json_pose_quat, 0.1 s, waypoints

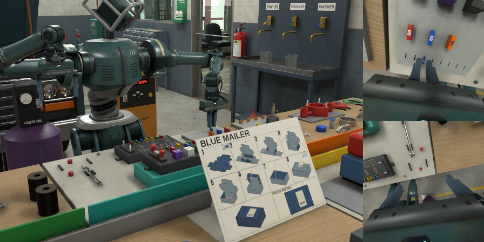R 336 -338 1125, 1 0 -100, -2 -100 0, 110. L 341 344 897, 1 0 -100, -2 -100 0, 14. Base. Camera 1672 -718 1431, -79 53 -29, 56 83 0
{"right": {"position": [0.336, -0.338, 1.125], "rotation": [0.001, 1.000, -0.009, 0.003], "gripper": 0.110}, "left": {"position": [0.341, 0.344, 0.897], "rotation": [0.001, -1.000, 0.009, -0.004], "gripper": 0.014}, "base": [0.000, 0.000, 0.000]}

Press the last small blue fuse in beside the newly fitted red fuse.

{"left": {"position": [0.342, 0.343, 0.885], "rotation": [0.003, -1.000, 0.006, -0.004]}}
